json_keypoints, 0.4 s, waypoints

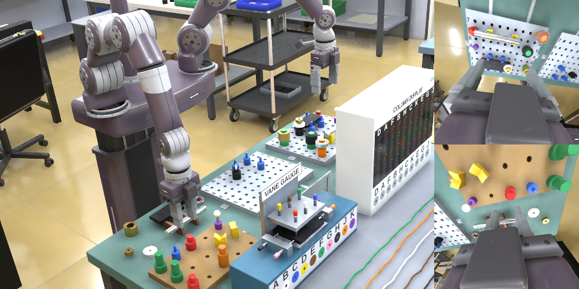R 421 -265 92, -1 1 -100, -4 -100 -1, 36. L 403 423 216, 0 0 -100, 0 -100 0, 94. Base. Camera 1320 -1019 892, -63 63 -46, 74 67 -10
{"right": {"points": [421.6, -265.8, 212.5, 422.2, -236.8, 92.8, 419.7, -292.6, 92.2]}, "left": {"points": [403.5, 423.4, 335.7, 403.3, 366.1, 215.8, 403.3, 480.1, 215.5]}, "base": [0.0, 0.0, 0.000]}

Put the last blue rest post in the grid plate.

{"right": {"points": [445.4, -330.6, 192.6, 445.2, -302.8, 72.6, 445.1, -358.6, 72.6]}, "left": {"points": [403.6, 422.6, 335.8, 403.5, 365.5, 215.9, 403.5, 479.5, 215.8]}, "base": [0.0, 0.1, 0.000]}
